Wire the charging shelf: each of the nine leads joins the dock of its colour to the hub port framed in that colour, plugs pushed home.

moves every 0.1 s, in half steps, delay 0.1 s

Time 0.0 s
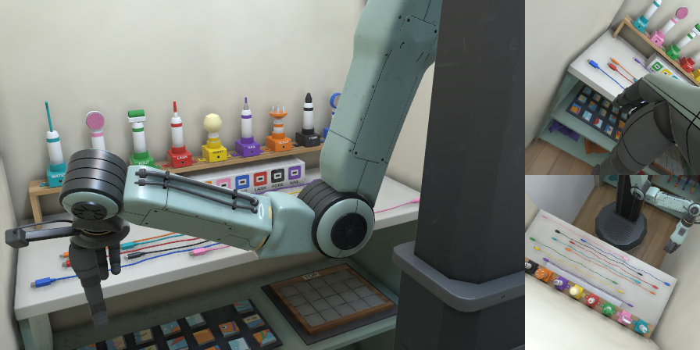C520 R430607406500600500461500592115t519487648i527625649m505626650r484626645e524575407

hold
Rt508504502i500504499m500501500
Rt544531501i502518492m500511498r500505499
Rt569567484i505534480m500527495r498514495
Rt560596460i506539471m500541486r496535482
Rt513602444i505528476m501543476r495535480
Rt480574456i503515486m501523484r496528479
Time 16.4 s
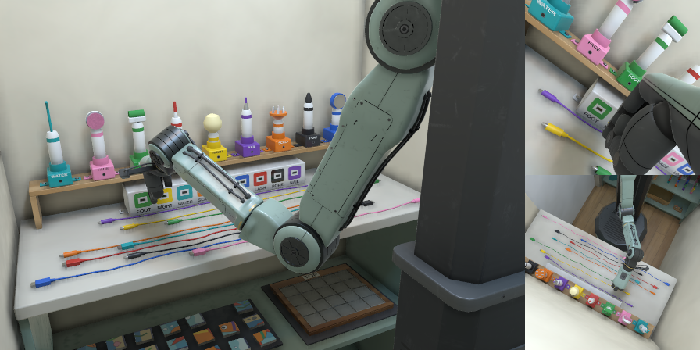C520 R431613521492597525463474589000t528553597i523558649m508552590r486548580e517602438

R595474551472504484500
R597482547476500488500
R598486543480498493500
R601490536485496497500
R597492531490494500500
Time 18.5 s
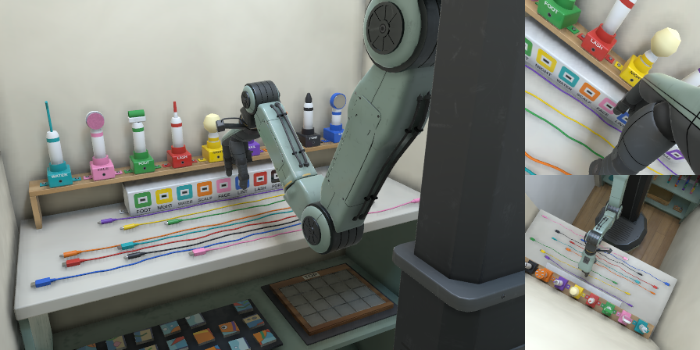C520 R479607538500600500458500591065t520500650i520615651m508552590r486548580e531601453

Rt499494498
hold
hold
Rt500499500
Rt500502501i499499500
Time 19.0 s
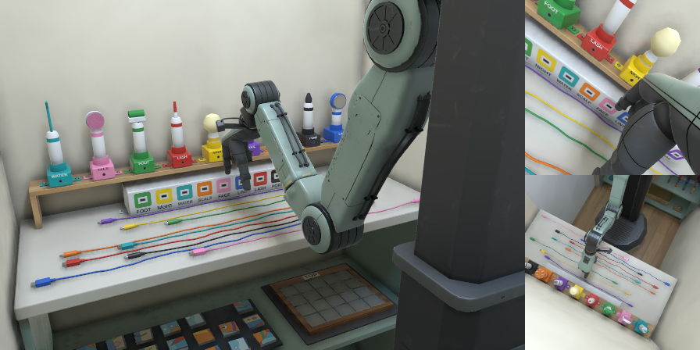C520 R479607538500600500458500591081t519487647i520622649m508552590r486548580e531601453

R505500504t500509501i499496500
R514502509500502500500t500513501i500493500
R525502513499506498500t500513500i500493499
R535502519499506498500t500511500i500494499
R544504524499506498500t500510500i500494499
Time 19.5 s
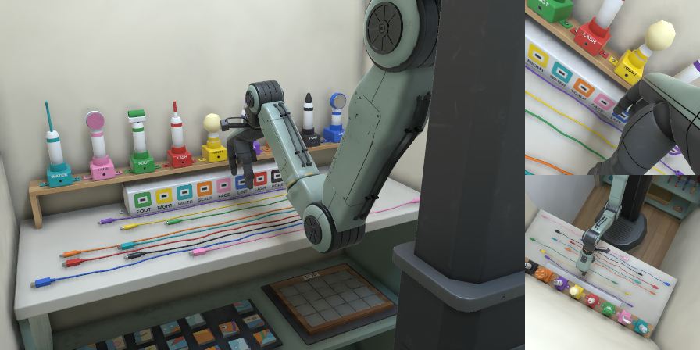C520 R483607540501600500460501592061t519502649i519611650m508552590r486548580e532601454

R551504527500508497500t500509498i500492500
R558504529502510499500t500510491i500490495
R563506530502510499500t501511484i500489490
R564506531500510497500t502509483i501490485
R564506531502510496500t502506489i502491486
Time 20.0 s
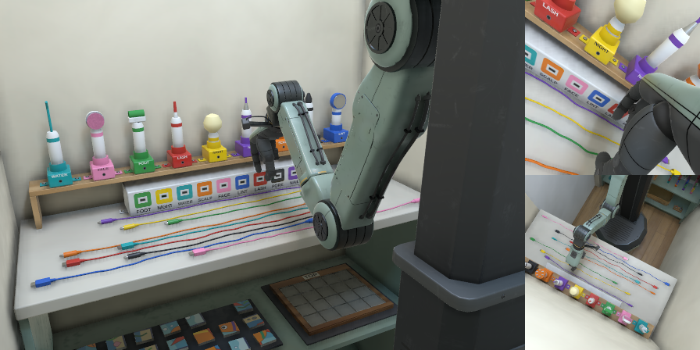C520 R499608548502600500468501595036t520519637i520595642m508552590r486548580e536601456

R564506531502510496500t501507495i502492491
R564506531503510498500t501509498i502491496
R564506531505508496500t500510499i501491499
R564508531504508495500t501504499i501496498m500500499r500500499
R563508533504508495500t500493500i500499500m500500501r501500500
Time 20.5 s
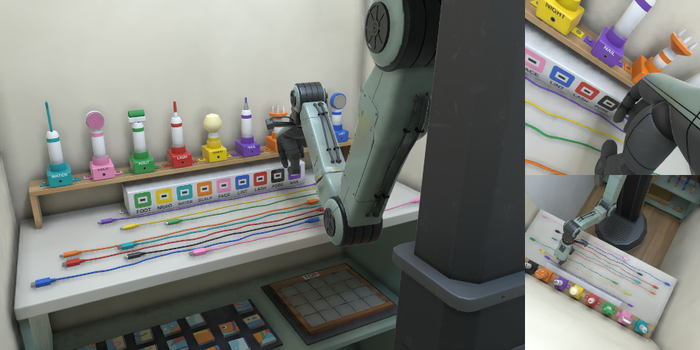C520 R516610556504600501476500597018t522530629i523582631m508552590r486548580e542601458

R563508533504506495500t500495500i500498500m500500501
R561512534505504494500t500500501r500500501
R560512535505502491500
R556516537504500489500t500505500
R550520539504498489500t500504499i501496499m500500499
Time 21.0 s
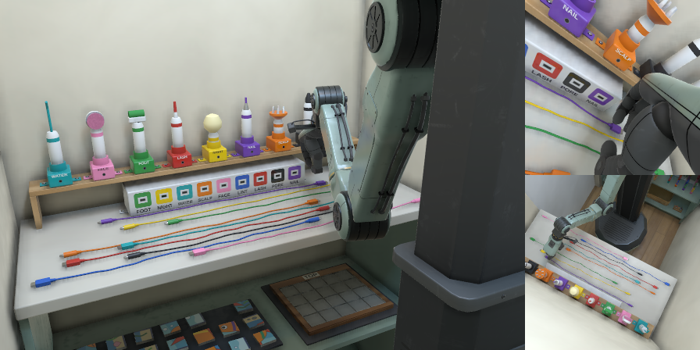C520 R535613567511599505480498598017t522530629i523579630m508552590r486548580e547600461

R542522541503494488500t501512495i502488495m500500497r500500497
R535522539502490486500t500501500i500501501m500500499r501500500
R526522533502490486500t500499501m500500501r500500501
R518520529501492489500i499507503
R513516523501492492500
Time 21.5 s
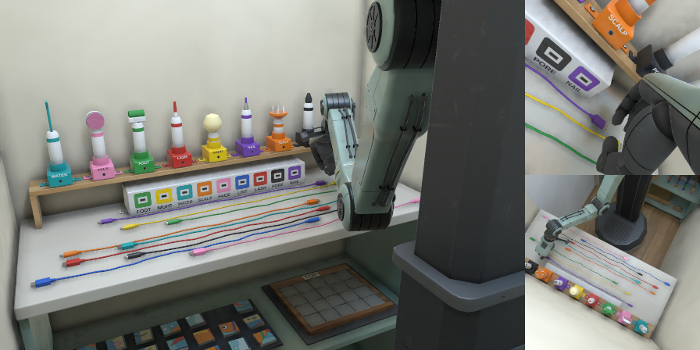C520 R545620577522597507473499596012t523534628i523578631m508552589r487548580e549598466

R509512518501494492500
R504506512501496494500
R501502504
hold
Ri500499500
Rt500501500r500500499
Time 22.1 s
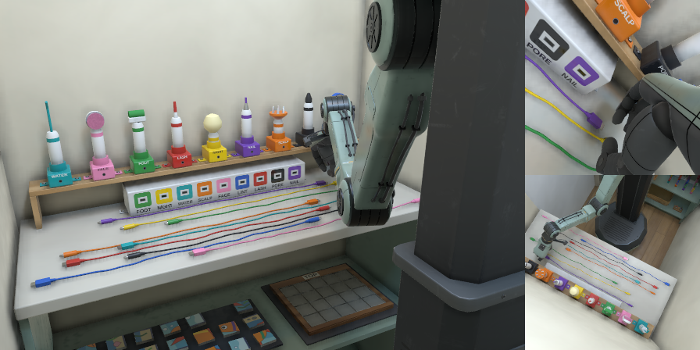C520 R547622581527596508469500595013t523534629i523579631m508552590r486549580e549596469

Rt500504499i500496498m500500498r500500498
Rt500501500i500499500m500501500r500500499
Rt500502499i501497499m500500499
Rt500505498i501495498m500500497r500500497
Rt500500501i500501500m500500501r500500501
hold
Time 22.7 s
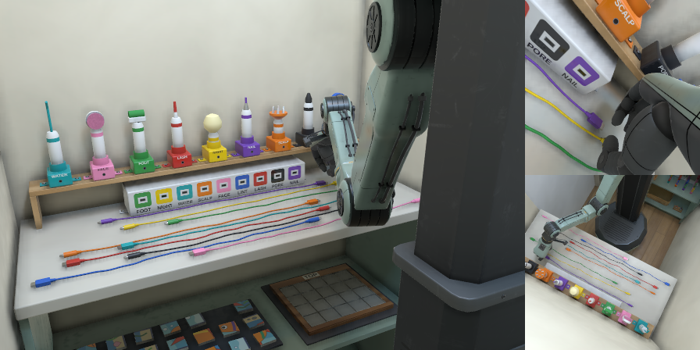C520 R547622581527596508469500595007t523537627i524574629m508553588r486549578e549596469

R489510506504498505500
R473526518508494514500
R471534522509494515500
R482532519507496510500
R491528512505498506500
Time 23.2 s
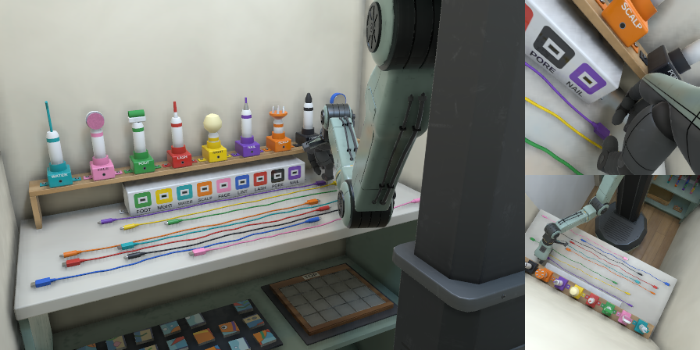C520 R543627584519597513467494594010t523536629i524577630m508553590r486549580e550597468

R495524504
R500518500
R500510500
R500510500
R500512500
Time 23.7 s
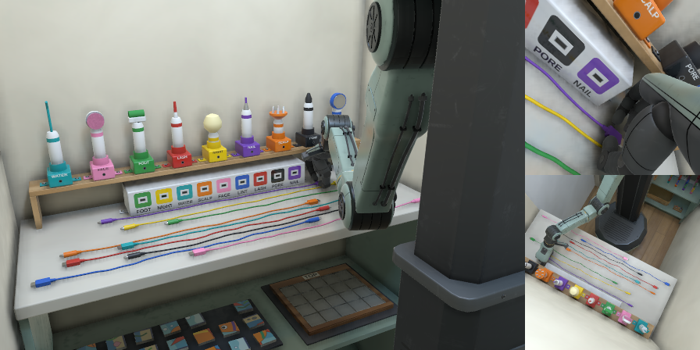C520 R541632586516597515466491594010t523536629i524577630m508553590r486549580e550597467

R502514499
Rt500499500
R500512500t500501501i500498501
Rt500504501i500496500
Rt500503501i500495500
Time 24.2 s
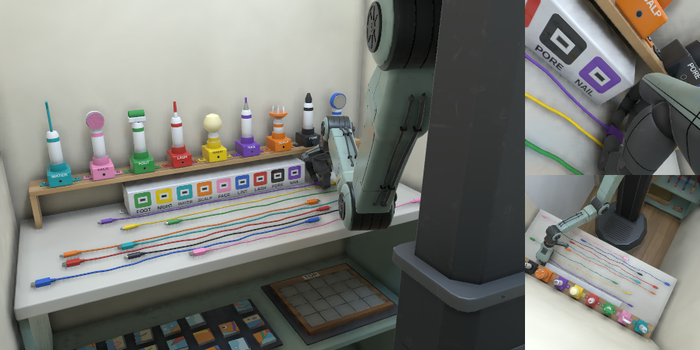C520 R541633586516597515466491594009t522536627i524576631m508553590r486549580e550597466

Rt500498501i500495500
Ri501495500
Ri501495500
Rt501504499i501495497m500500499r500500499
Rt502515495i502487493m500500496r500500497
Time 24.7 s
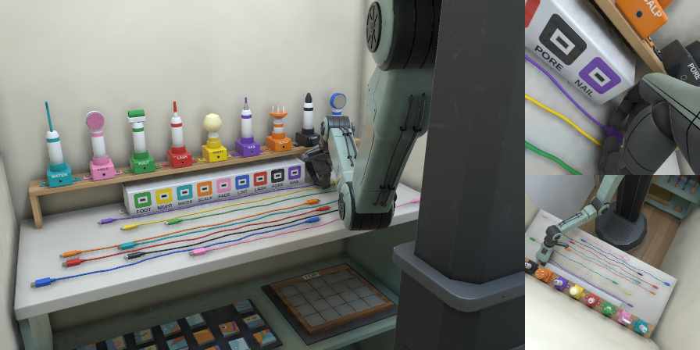C520 R541633586516597515466491594006t522536627i525569631m508553590r486549580e550597467

Rt503524490i504480487r500500496
Rt504525488i505478486m500500496
R501508502t504525487i505477485m500500496r500500497
R501500502t504526487m500500496r500500497
R501492502i505476484m500500496r500500497
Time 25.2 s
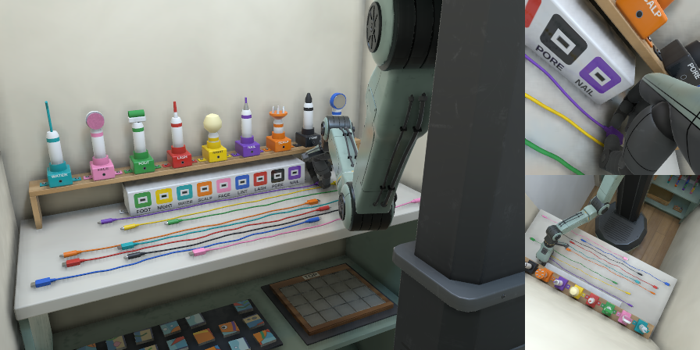C520 R541633585516597515466491594003t521538628i525569631m508553583r486549575e550598466

R503482498t504526486m500500496r500501497
R504472492t504523488i504478486m500500496r500501497
R506462488t503518491i503482489m500500497r500501497
R506454485t502514494i502485492m500500497r500501497
R506454485t502514494m500501497r500501497
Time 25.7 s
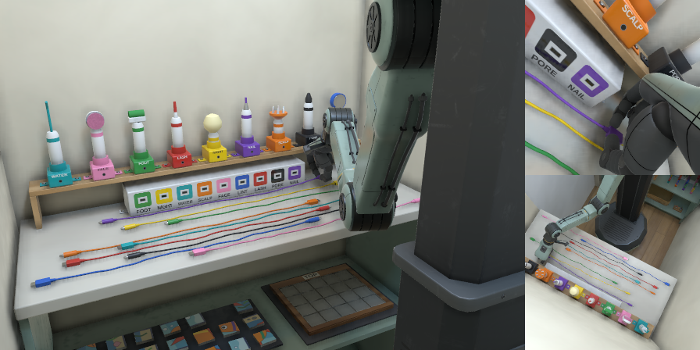C520 R542626584516597516466491594003t521539629i525569632m508553578r486550570e550598466

R506460488
R504476492t503517492i504483490r500502498
Rr500501499
hold
hold
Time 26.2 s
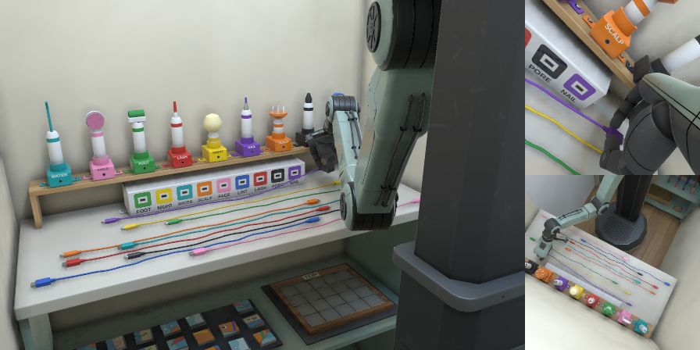C520 R543619581516597515466491594004t521539629i524569632m508554575r486552567e551598466

R502496499496492498500
R504490495493484498500
R505486491493474498500t503518491i504482489
R506484488492466499500
R503482485490460497500t503520490i504481488
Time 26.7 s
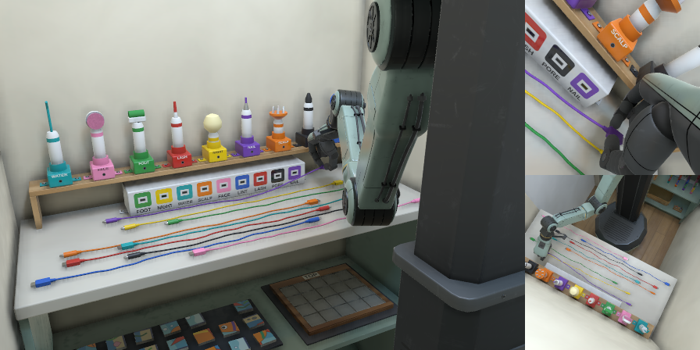C520 R544616580516598514452496588004t521539629i524569632m508554575r486552567e552596469

R498484481490454497500t504522488i505479486
R494488482493452498500t504524487i505477484m500500501
R491492482494452499500t505526485i506475482
R487492483494452499500
R484494482497452500500
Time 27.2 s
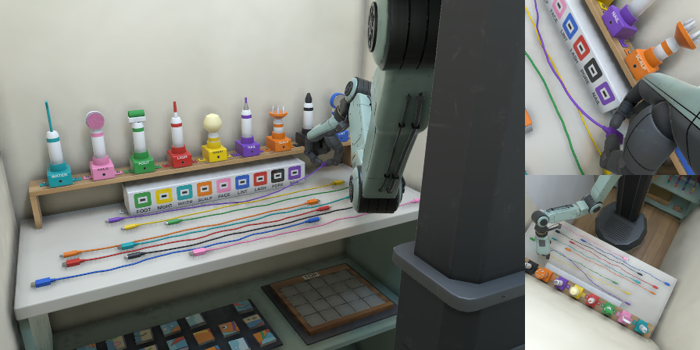C520 R543613575513598514422502562003t521539629i524569632m508554576r486552567e556592475

R483496485498452501500
R481498485498452501500
R480496487500452503500
R480500487500452507500
R480504487502454509500
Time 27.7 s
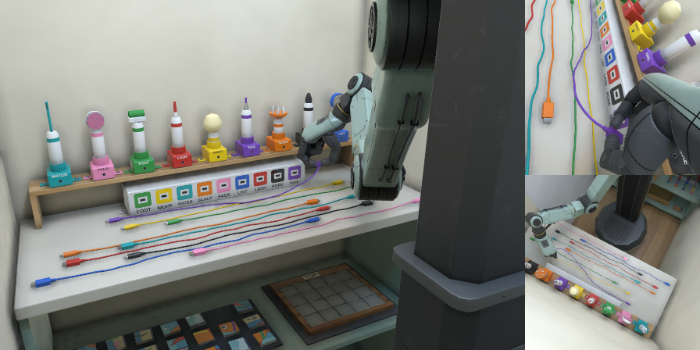C520 R537612571504598518401501515003t521539629i524569632m508554576r486552567e558587481

R479510489502454509500
R476522491501454512500
R474536495500458513500
R472542506500468510500
R472536519500480507500
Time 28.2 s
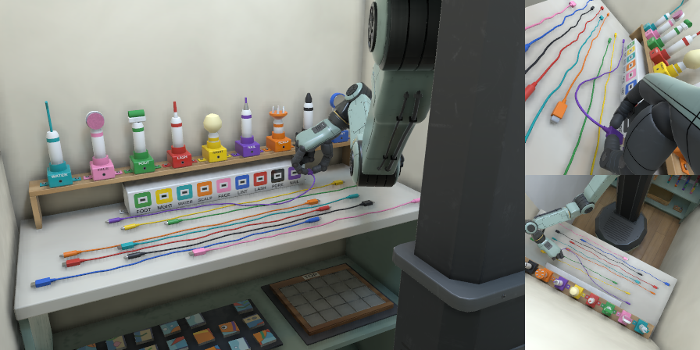C520 R529618569486597517404491473003t521539629i524569632m508554576r486552567e558582487

R477520525500490503500
R484506525
R494500515
Rt504525486i506476483m500500499
Rt503521489i504479487m500501498r500501499
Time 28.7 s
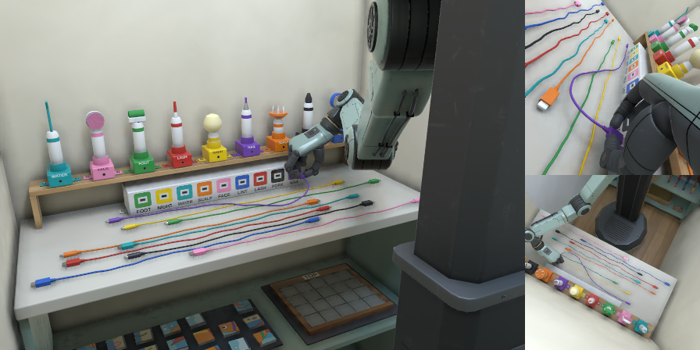C520 R525622574483597516407489466003t521539629i524569632m508554576r486552567e557575494

Rt503517492i504483490m500501497r500501498
Rt502513494i503487492m500501499r500501499
R496500505
R496500511m500499501r500500501
R494500512497498500500
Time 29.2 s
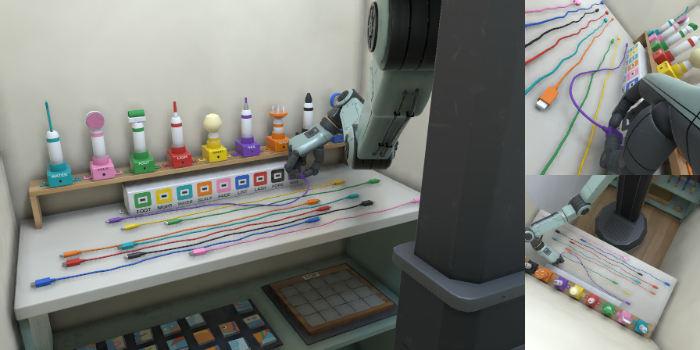C520 R525622574483597516406489466004t521539629i526569632m508555574r486553566e556575495

R494500512
R495500509
R498500507
R497500502
R497498502
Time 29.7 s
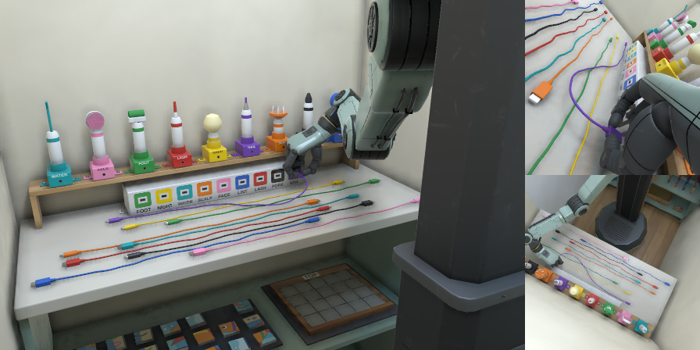C520 R524622577483597515407489466003t521539629i527569632m508554575r486552566e556570498

R498500504
R502500506
R501500504
R498498504
R495500504t503516493i500485491m500500501r500499501
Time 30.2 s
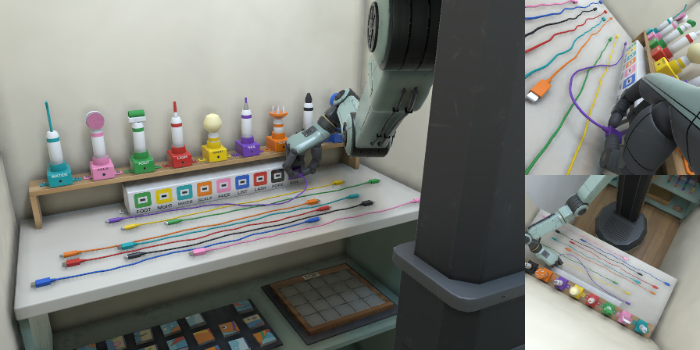C520 R523622578483597515407489466003t521539629i527569632m508554575r486552566e556569499

R496500505t503518491i501483489
Rt503521489i503480487
Rt504523487i505478485
Rt504526485i506476483
Ri505475483
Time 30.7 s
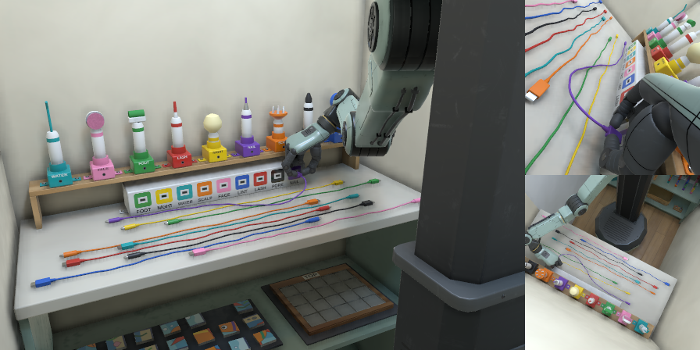C520 R523622578483597515407489466003t522539629i525569632m508554575r486552567e556569500

hold
Ri506475482
hold
hold
hold
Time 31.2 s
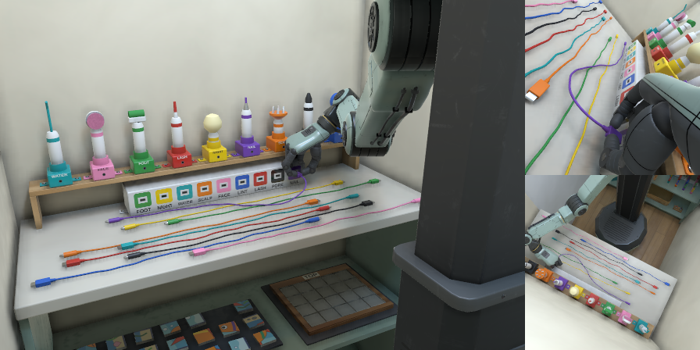C520 R523622578483597515407489466003t522539629i524569632m508554575r486552567e556569499

hold
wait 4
R498502504
R496504505504500492500
R495504504506500488500
R495502504
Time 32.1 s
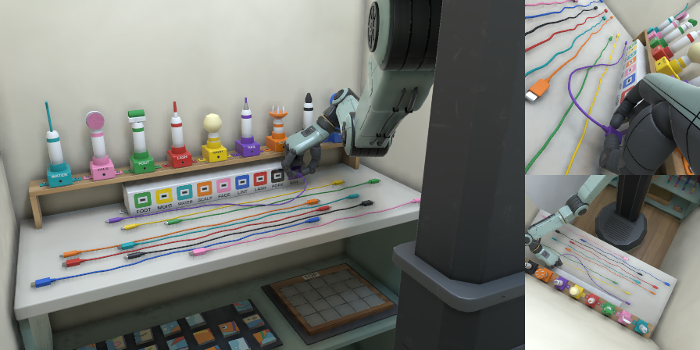C520 R523622578484597515407490466003t522539629i524569632m508554575r486552567e555569499

R498502507498502501500
R502502509493500513500
R507502510490500520500
R504500509494502515500
R502500509500502503500
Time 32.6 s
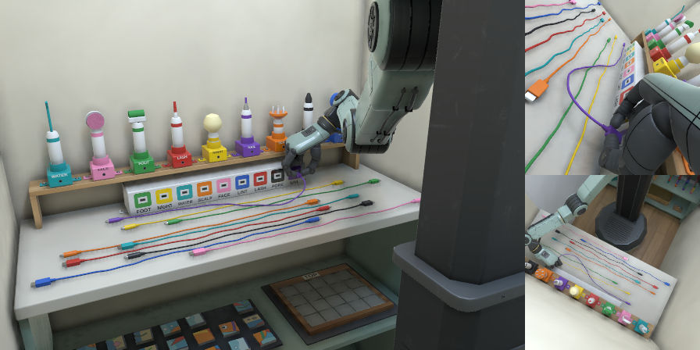C520 R523623578480597513407485466003t522540629i524570632m508554575r486552567e556566501

R498500507502500493500
R495500506504500489500
hold
hold
R499502508502500499500
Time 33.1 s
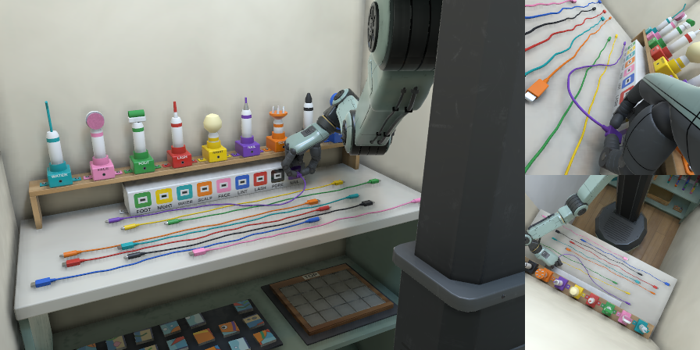C520 R523622578483597515407489466003t522539629i524570632m508554575r486552567e556568500

hold
hold
R497500510504494499500
R495500514506486498500
R495500516507486500500t502526485i506474482
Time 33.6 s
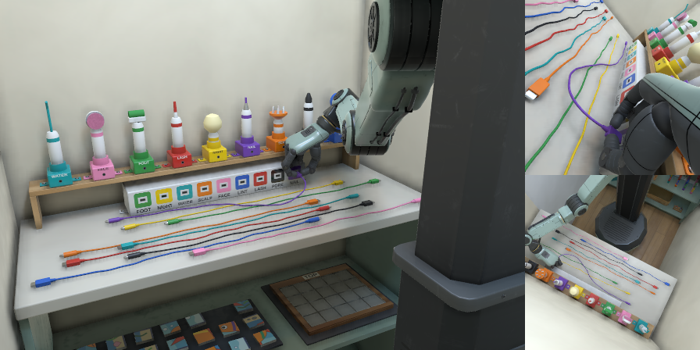C520 R523623579483597515407489465003t522539629i524570632m508554575r486552567e555568500

R496500518506490501500
R493502518503494500500
R491500517t502526485
R492500516
R495500516
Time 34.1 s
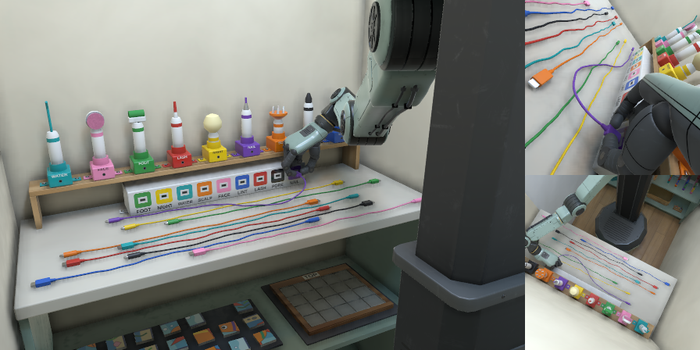C520 R522622580482597518411491456003t524539629i524569632m508554575r486552567e555563503

hold
hold
R497500510t501521489i504480487
R500500503t500507497i501492496
R501500502t500499500i499500500
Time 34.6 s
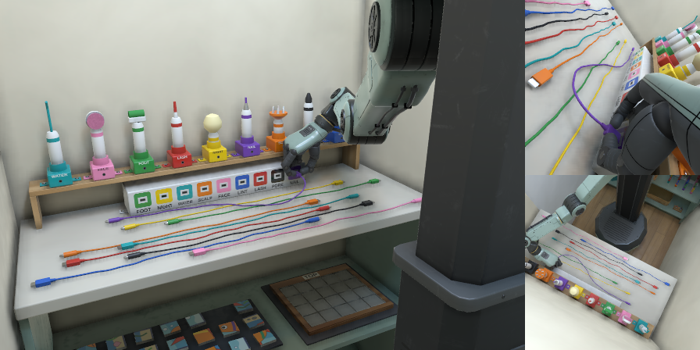C520 R522622580482597518411491455003t525539629i524569632m508554575r486552567e555563503

Ri500501500
Rt500499500i500501500
Rt500499500i500501500
Rt500497500i500503500
Rt499493500i499508499m500498503r500499503
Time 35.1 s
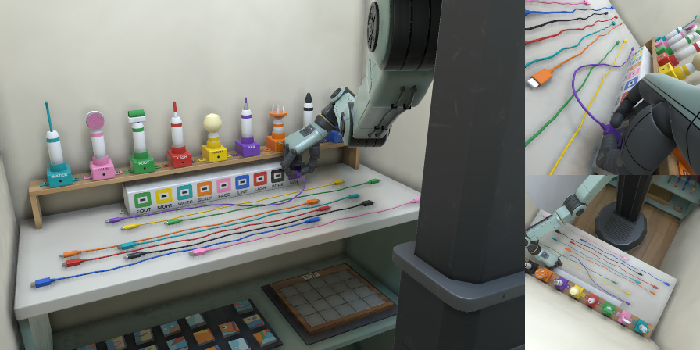C520 R522622581482597518411491456006t525538629i524572632m508554575r486552567e555564503

Rt498495500m500499506r500499506
Rt498499500i499503499m500499512r500499506
Rt498503500m500500512r500499507
Rr500499506
R500498497m500502509r500498505
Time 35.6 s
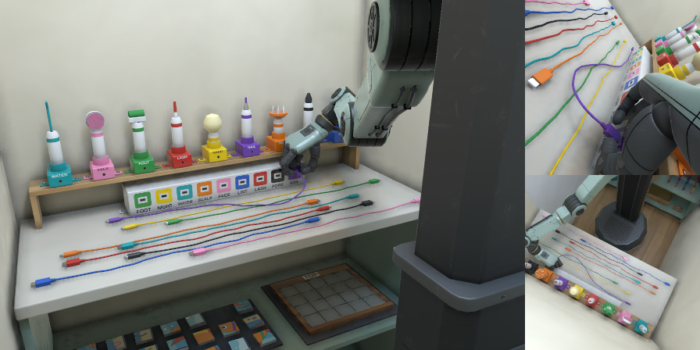C520 R522622581481597518411491456013t523533629i523578631m508552585r487550573e555564503

R502494493r500499503
R503496490m500501502
R502498493
Rm500500497
Rm500499497
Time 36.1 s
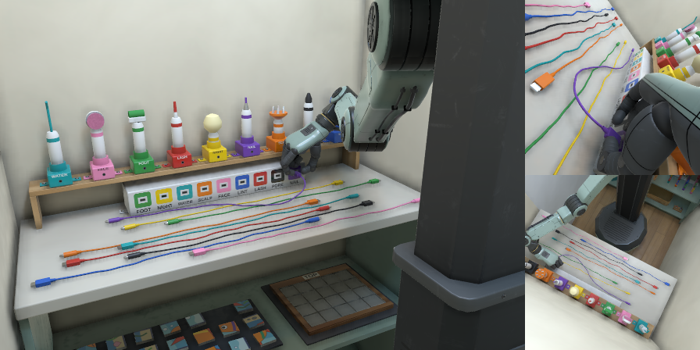C520 R523621579482597518411491456011t522535629i523578631m508553594r487548580e555566501

R500500500
Rm500499498
R500496497
R501484494
R507470492500502500500
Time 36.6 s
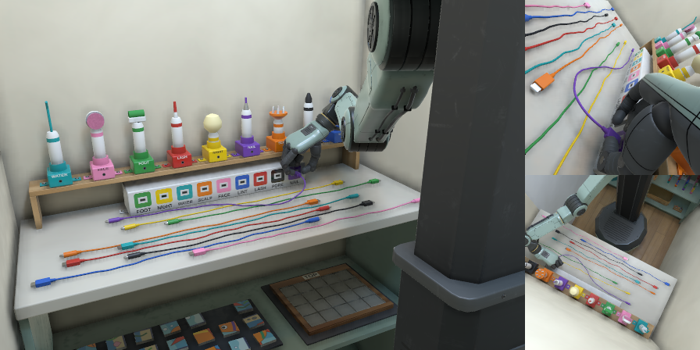C520 R523621579482597518411491456011t522535629i523578631m508552590r487548580e555567501

R520458490499512496500
R533456490497524490500
R542470496495538486500
R548490501493548485500
R549502505495554486500
